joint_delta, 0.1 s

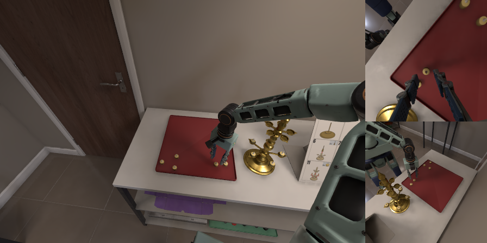R joints 22 53 57 114 -60 50 88, 444 165 75, 0 0 -100, 32 95 0, 40. Torso joints 408. Camera -4 166 728, 66 27 -70, 38 -93 0

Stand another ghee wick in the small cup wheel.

R491509486499488489507500
